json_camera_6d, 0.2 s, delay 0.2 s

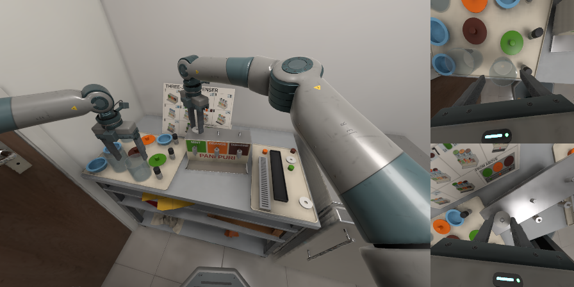R -86 -73 675, 0 74 67, 70 48 -53, 46. L -352 56 606, 0 74 67, 100 0 1, 100. Base. Head 2 42. Camera 582, 0 -74 -67
{"right": {"position": [-0.086, -0.073, 0.675], "rotation": [0.711, -0.471, 0.522, 0.703, 0.476, -0.529], "gripper": 0.046}, "left": {"position": [-0.352, 0.056, 0.606], "rotation": [-0.007, -0.675, 0.738, 1.000, -0.004, 0.006], "gripper": 0.100}, "base": [0.000, 0.000, 0.000], "head": [0.036, 0.734]}

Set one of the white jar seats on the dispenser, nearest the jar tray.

{"right": {"position": [-0.086, -0.060, 0.686], "rotation": [0.711, -0.471, 0.522, 0.703, 0.483, -0.522], "gripper": 0.043}, "left": {"position": [-0.352, 0.056, 0.606], "rotation": [-0.007, -0.674, 0.738, 1.000, -0.003, 0.006], "gripper": 0.100}, "base": [0.000, 0.000, 0.000], "head": [0.036, 0.734]}
